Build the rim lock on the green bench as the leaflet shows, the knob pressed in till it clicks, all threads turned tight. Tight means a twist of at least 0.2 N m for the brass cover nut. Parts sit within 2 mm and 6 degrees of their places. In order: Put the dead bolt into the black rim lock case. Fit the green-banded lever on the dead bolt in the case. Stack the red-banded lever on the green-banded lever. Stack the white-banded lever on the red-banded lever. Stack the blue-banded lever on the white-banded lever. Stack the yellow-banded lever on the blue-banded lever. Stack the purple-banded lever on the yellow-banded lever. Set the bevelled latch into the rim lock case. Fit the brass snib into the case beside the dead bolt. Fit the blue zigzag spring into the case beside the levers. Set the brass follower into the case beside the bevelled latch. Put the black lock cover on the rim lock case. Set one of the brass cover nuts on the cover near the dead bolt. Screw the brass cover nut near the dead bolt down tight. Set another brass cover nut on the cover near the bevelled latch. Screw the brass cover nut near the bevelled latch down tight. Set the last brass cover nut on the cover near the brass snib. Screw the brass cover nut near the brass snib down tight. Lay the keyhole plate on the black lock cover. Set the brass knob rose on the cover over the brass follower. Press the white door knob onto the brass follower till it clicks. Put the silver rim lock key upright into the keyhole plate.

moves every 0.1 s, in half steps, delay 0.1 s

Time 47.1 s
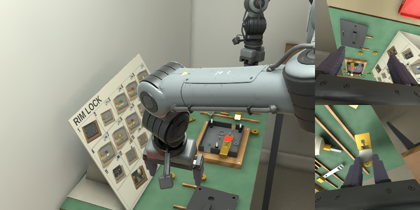C531 R587697616498599486568512572026e635574644 L508662436511592536405499531094e551567366

R467466414506442506500
R459486396507432508500
R460496393506430506500
R460500393506430506500e377532490
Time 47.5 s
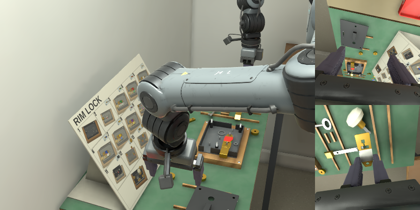C531 R579690597499599489529510595026e628575645 L508662436511593536405499531094e551567366

R458502392506430506500
R458500394506430504500
R460500393505428503500
R460500393505428503500
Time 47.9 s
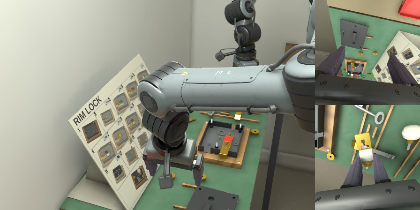C531 R570690573499600494475506597026e599583640 L508662436511593536405499531094e551567366

R460500391505430503500e361524411
R460500391505430503500e369516398
R458500394505430503500
R462500397504430501500
